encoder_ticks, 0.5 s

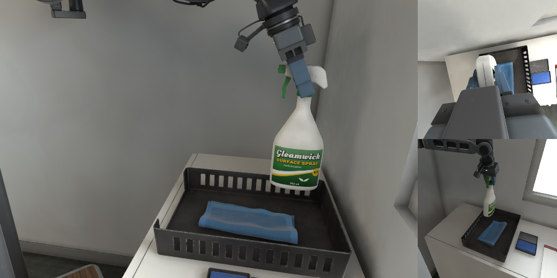R joints 15 91 94 95 113 75 112, 670 -557 296, 30 -30 -90, -71 -70 0, 33. Torso joints 440. Camera 167 -933 410, 54 76 -36, 82 -57 2
2216,3087,3121,3130,3332,2907,3317,33,440

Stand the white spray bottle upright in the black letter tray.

2213,3033,3148,3115,3389,2880,3319,0,441
